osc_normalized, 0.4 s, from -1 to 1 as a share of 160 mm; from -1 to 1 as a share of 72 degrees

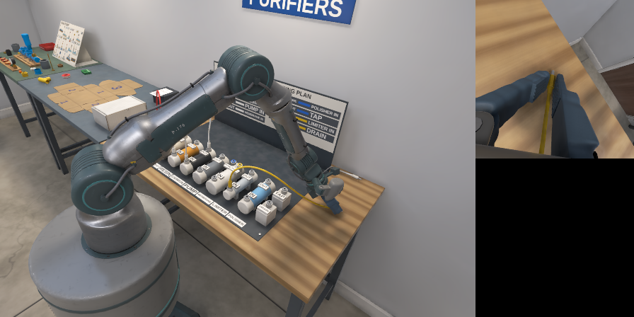R 719 -170 15, 47 -41 -78, -52 -84 13, 11. Base. Camera 14 -581 727, 45 68 -57, 85 -53 4

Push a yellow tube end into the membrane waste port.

[-0.005, 0.027, 0.184, -0.025, 0.018, 0.013, 1.00, 0.000, 0.000, 0.000]
